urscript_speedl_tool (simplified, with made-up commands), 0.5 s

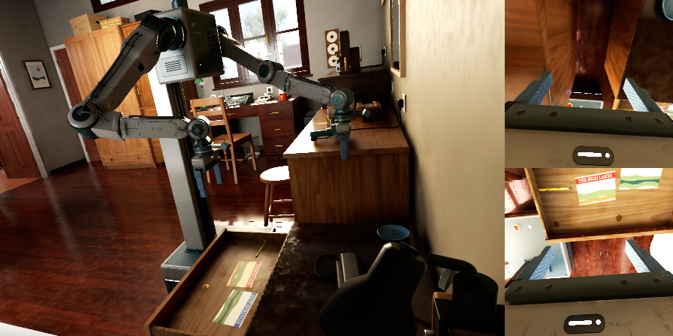R -197 354 989, 0 100 0, -34 0 -94, 110. L 319 358 1182, 0 100 0, -34 0 -94, 110. Camera 678, -5 30 95, 99 16 0

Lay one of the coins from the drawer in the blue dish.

right: speedl(in_tool([-0.005, 0.018, 0.001, -0.01, 0.01, 0.00]), a=5)
right: rq_move(100)
left: speedl(in_tool([0.036, -0.019, -0.049, 0.01, 0.05, 0.00]), a=5)
left: rq_move(0)
